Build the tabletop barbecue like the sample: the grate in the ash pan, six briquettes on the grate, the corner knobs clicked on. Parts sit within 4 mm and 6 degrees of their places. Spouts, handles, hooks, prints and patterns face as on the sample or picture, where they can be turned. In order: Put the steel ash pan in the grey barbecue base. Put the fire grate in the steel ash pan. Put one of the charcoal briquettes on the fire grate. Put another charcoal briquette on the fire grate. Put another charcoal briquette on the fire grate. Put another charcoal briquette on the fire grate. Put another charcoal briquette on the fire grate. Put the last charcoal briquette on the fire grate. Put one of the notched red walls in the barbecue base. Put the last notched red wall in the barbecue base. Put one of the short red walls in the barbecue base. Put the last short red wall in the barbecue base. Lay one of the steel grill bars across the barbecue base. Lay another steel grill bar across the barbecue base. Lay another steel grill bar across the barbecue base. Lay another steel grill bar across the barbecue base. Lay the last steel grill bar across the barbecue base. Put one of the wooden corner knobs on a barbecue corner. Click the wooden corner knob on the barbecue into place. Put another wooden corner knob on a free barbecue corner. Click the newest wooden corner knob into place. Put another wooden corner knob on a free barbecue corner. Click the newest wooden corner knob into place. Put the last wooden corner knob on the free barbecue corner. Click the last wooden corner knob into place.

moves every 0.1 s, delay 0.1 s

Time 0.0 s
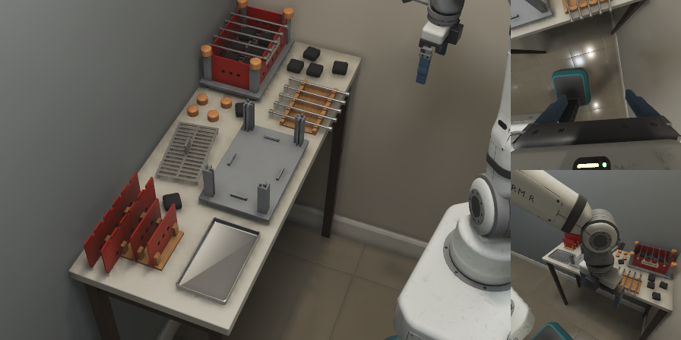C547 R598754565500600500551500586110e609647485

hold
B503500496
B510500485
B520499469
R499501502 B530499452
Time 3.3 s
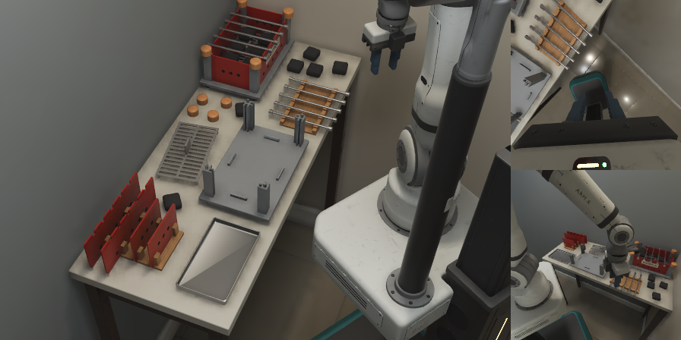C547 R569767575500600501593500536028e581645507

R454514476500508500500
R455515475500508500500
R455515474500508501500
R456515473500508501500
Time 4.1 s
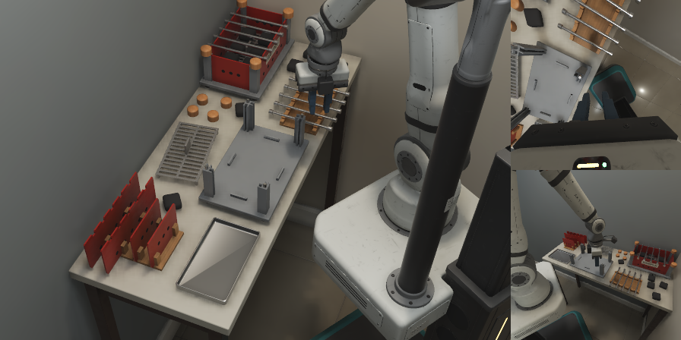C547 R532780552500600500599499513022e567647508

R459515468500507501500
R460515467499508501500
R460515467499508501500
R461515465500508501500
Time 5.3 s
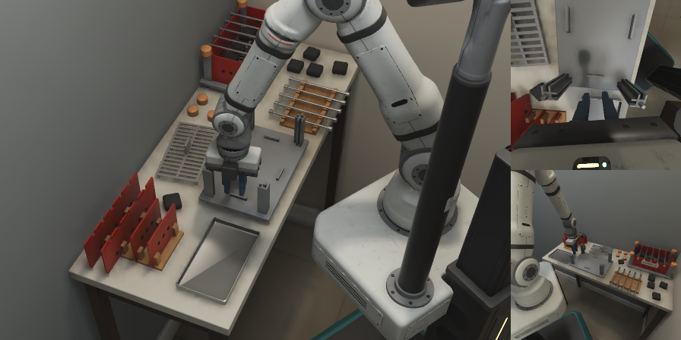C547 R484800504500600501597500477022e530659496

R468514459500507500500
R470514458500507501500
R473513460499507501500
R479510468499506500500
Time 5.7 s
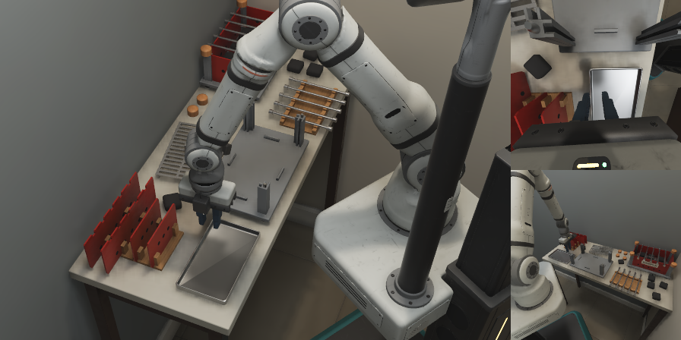C547 R472806487500600501594500467022e519666486

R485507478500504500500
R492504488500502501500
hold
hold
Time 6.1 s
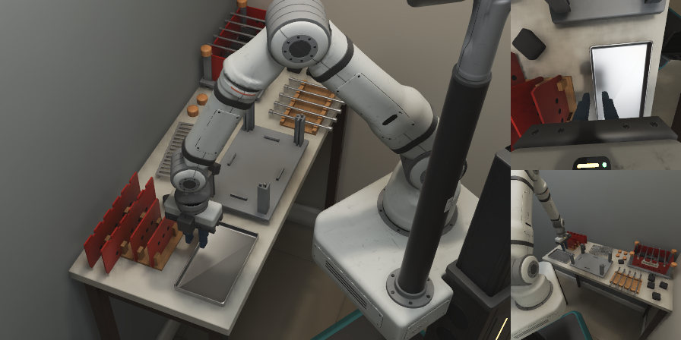C547 R467808480500600501593501463022e516669483

hold
hold
R506495495
R513490488
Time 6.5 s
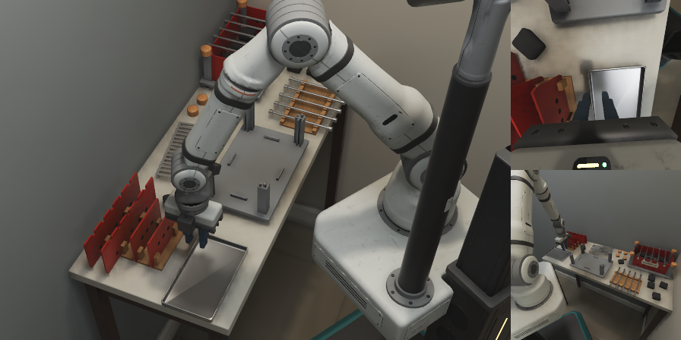C547 R468807480500600500593501463022e517668482

R522492478
R529498471
R532503468
R531505470499500499500
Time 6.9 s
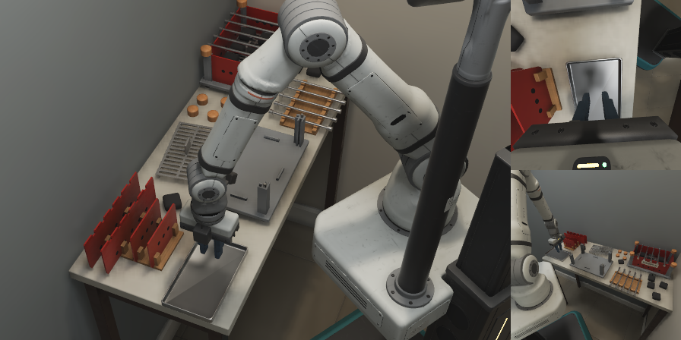C547 R480806469499600501593501463022e523664476

R524505476
R516504484
R509502492
hold
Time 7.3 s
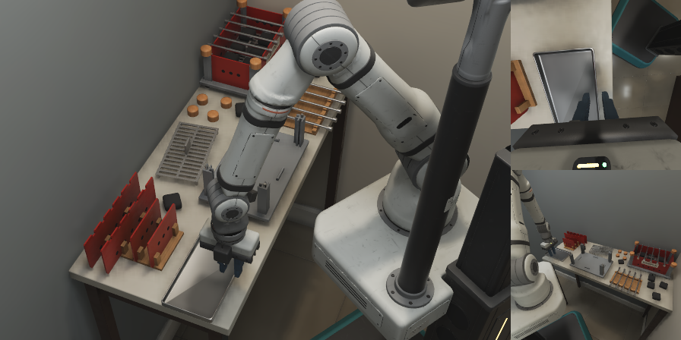C547 R487807461500600500593500463022e525664471

hold
hold
R499508499
R498516498500500501500
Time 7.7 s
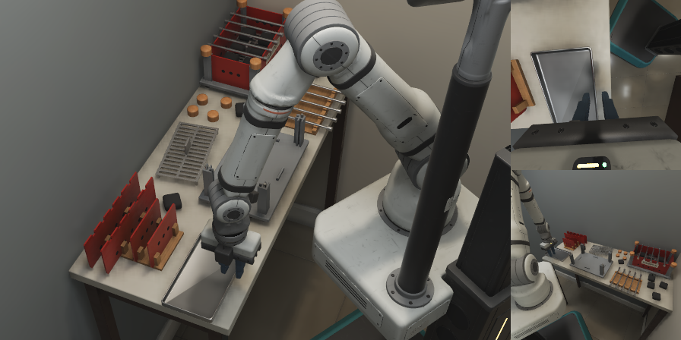C547 R487808461500600500593500463022e524664471

R498519498
R499516499
R500510500
hold
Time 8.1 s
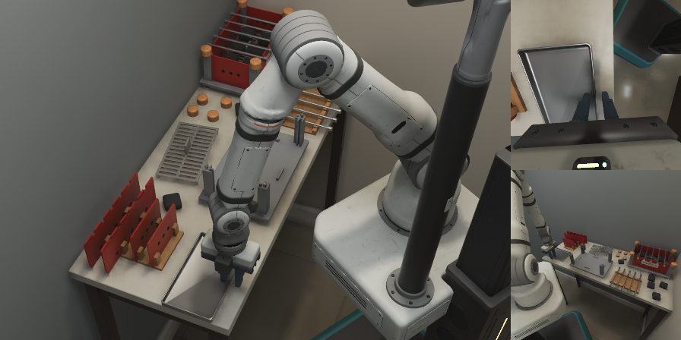C547 R487815460499600500593501463022e519669469

hold
hold
R501500500500500500478
hold
hold
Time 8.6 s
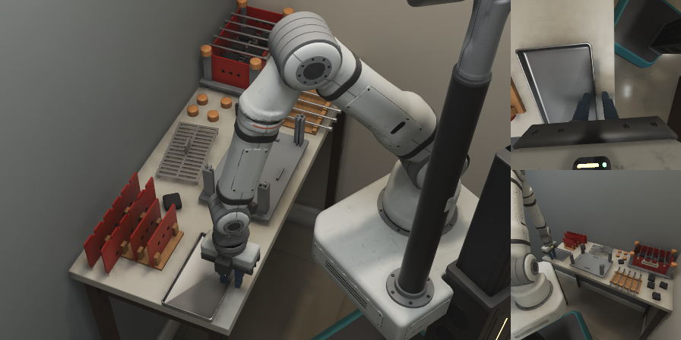C547 R487815460499600500593501463015e519669469

hold
hold
hold
R500494500
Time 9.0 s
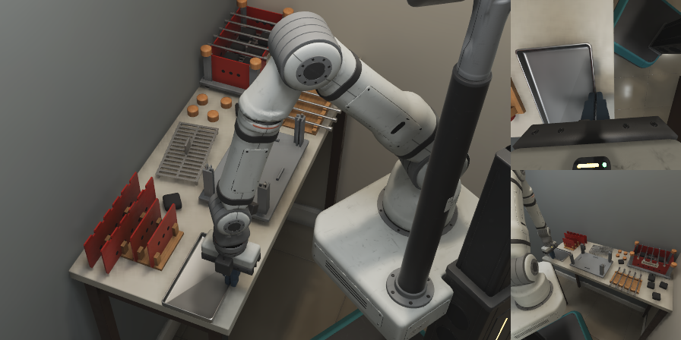C547 R487815460499600500593501463002e519669469

R500483500
R499470500
R500459501
R501454507
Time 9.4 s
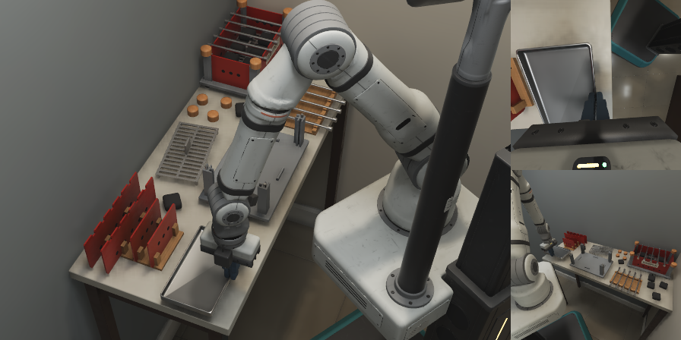C547 R487804460500600500593500463002e527662471

R504454516
R507459527
R510465535
R511471541
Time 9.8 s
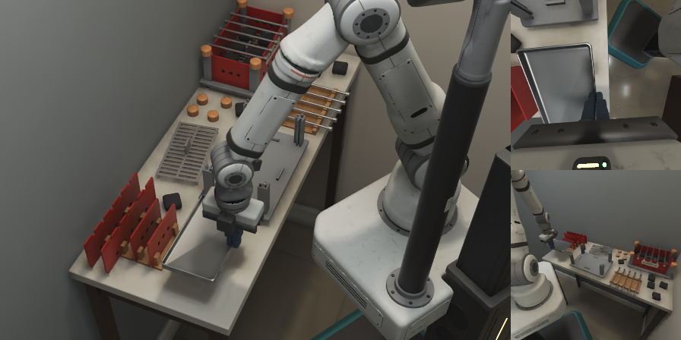C547 R489786471499600499593500463002e544652480

R512476544
R513480546
R514483547
R515486547
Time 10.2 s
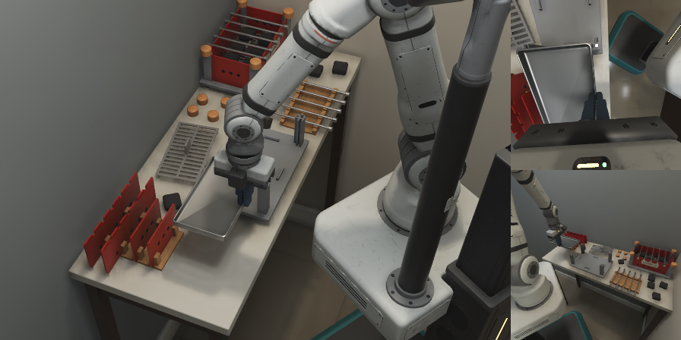C547 R495777490499600499593500463002e556647488

R516489548
R517492548
R518494549
R519498549
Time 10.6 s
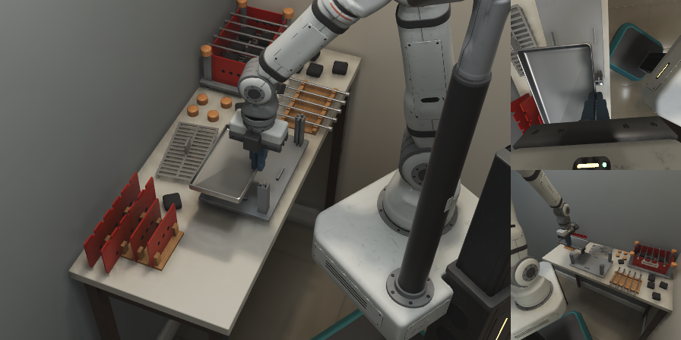C547 R503773511499600499593500463002e563645493

R519502548
R518509546
R518518543
R514529532
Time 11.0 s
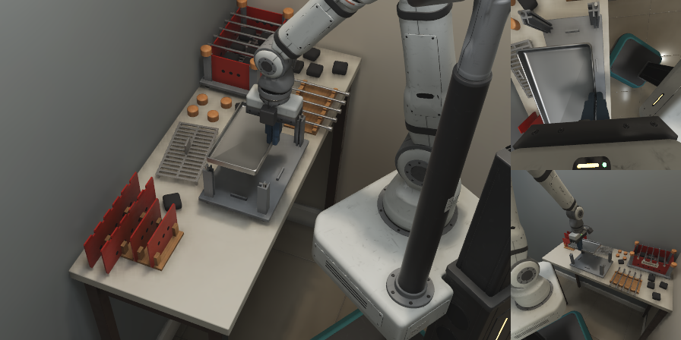C547 R511777530499600499593500463002e562646500

R507537517
R502537505
R500530501
R500519500
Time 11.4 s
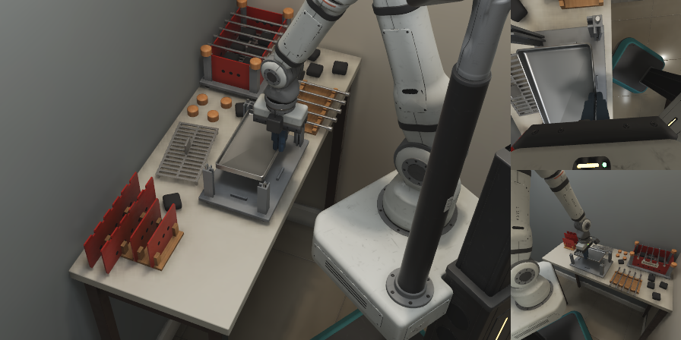C547 R513792535500600500593500463002e550652509

hold
hold
hold
hold
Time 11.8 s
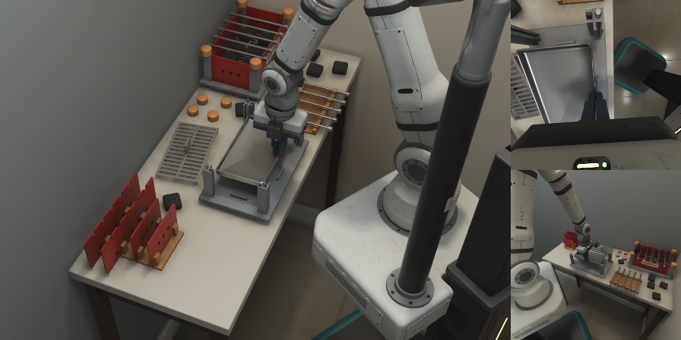C547 R513794535500600500593500463002e549653510

R500508502
R500517503
R500524503
R501525503
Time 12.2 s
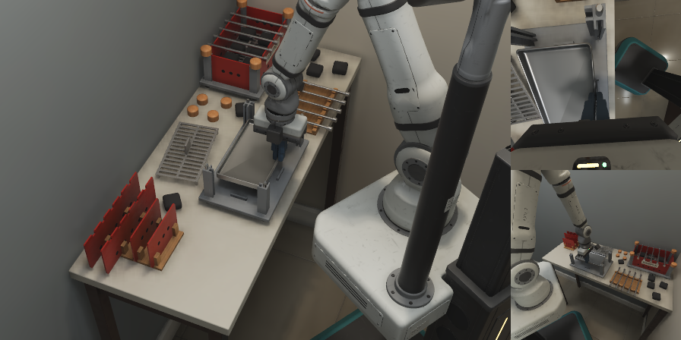C547 R513801536500600500593500463002e543656515

R501520501
R500513500
R500509500
R500508500
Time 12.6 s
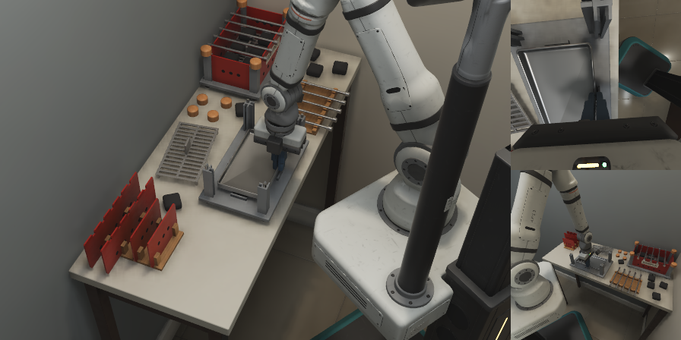C547 R513808536500600500593500463002e537661519

hold
hold
hold
R500500500499501500523
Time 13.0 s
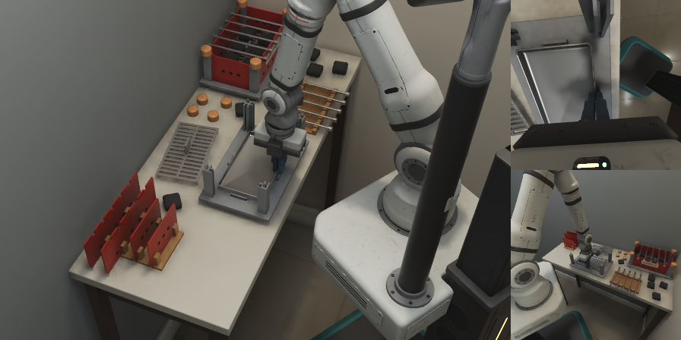C547 R513809536499600500593501463002e537661520

hold
R500500500500500500500
hold
hold
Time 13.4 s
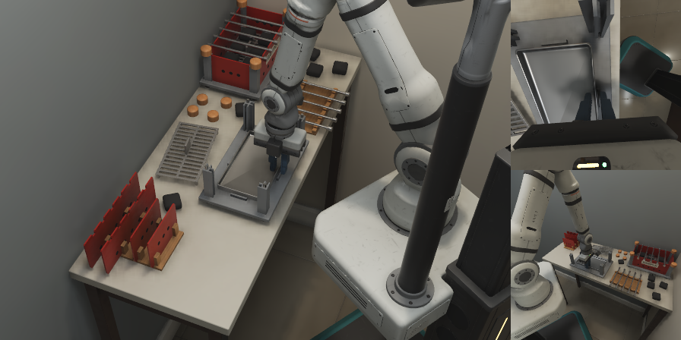C547 R513809536499600500593500463025e537662520

hold
R500494500
R500483500
R491476503500499500500
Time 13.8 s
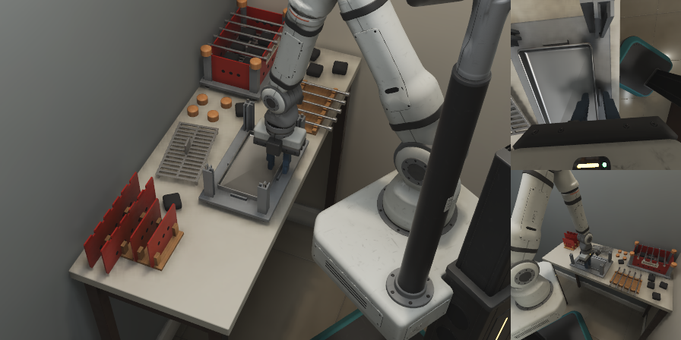C547 R513806536499600499593500463025e539659518

R475474509500498500500
R461480514500497500500
R453489516500496500500
R451496517500496500500
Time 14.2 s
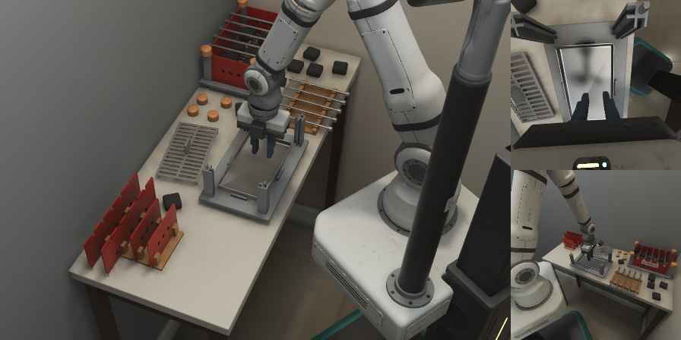C547 R498798541499600499594500467025e539659516

R450500518500496500500
R451502518500496500500
R450503517500496500500
R451505517501496500500
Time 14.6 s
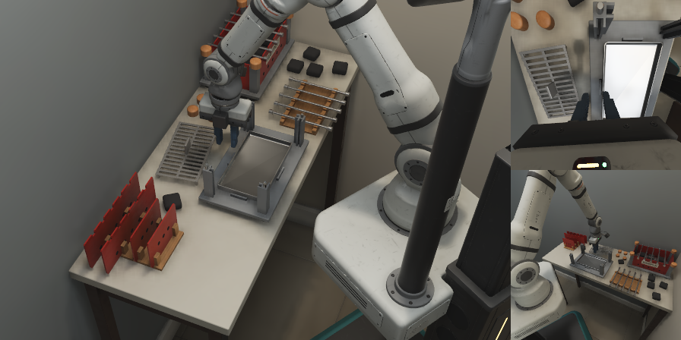C547 R477798549500600499596500473025e528667519

R452506517501497501500
R459506515500497501500
R469504511
R482502506500499501500
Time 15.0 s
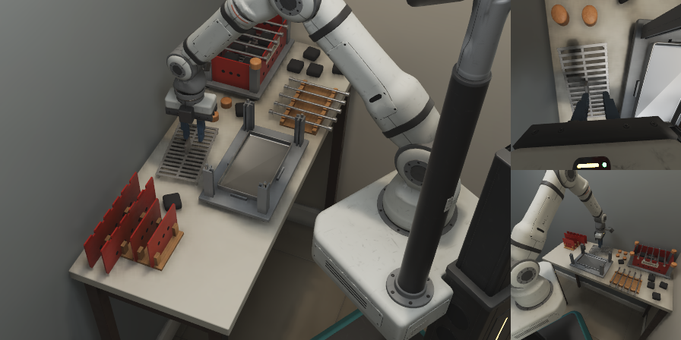C547 R459801555500600499597500477025e518677523

R493501502
hold
hold
R500511500
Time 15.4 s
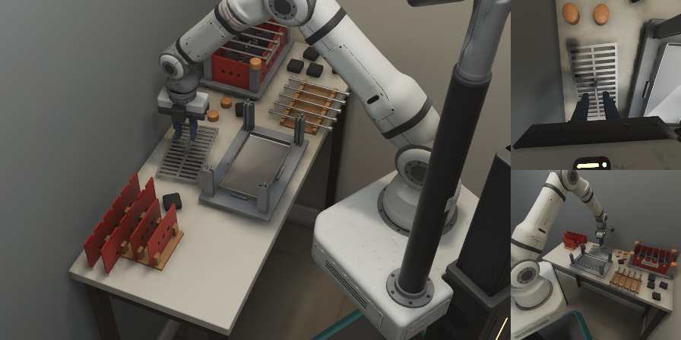C547 R457801556499600499597501477025e517678523

R500522501501499500500
R500526501
R500522500
R501512499
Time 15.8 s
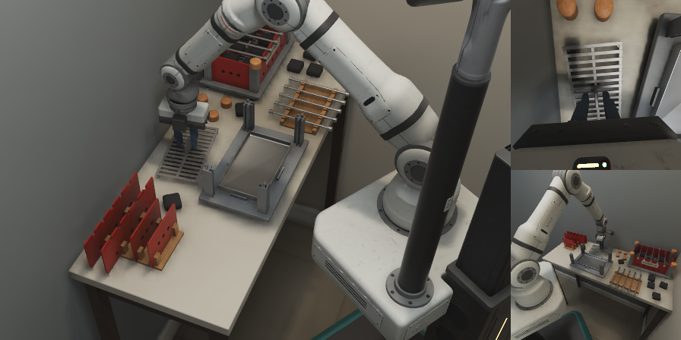C547 R457811556500600500598501478025e514683525

R500504500
hold
hold
R500500500500500500474
hold
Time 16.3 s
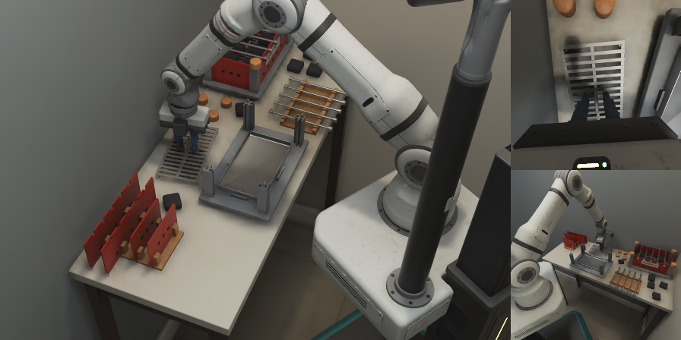C547 R457812556499600500598501478025e513684525

hold
hold
R500499500
hold
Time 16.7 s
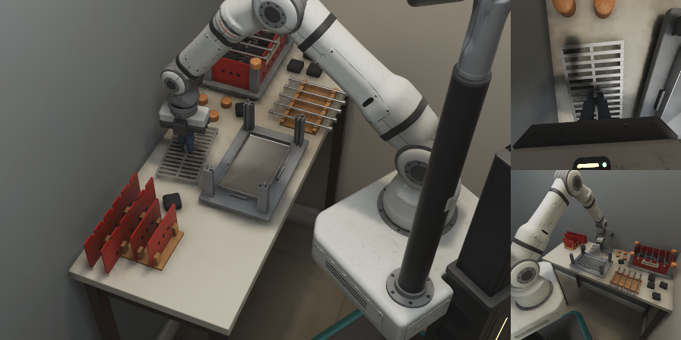C547 R457812556500600500598500478006e513684525

R500497500
R500488500500500500500
R501476500
R502462499500501500500
R504452498500502500500
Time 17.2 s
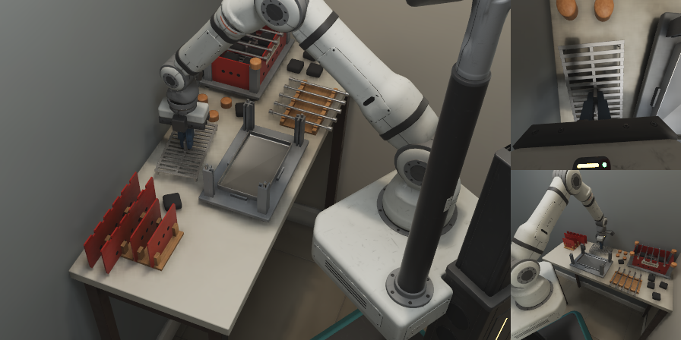C547 R458805556500600500597500478006e517679523

R509448496500503500500
R515449494500503500500
R522453492500503500500
R529457490500503500500
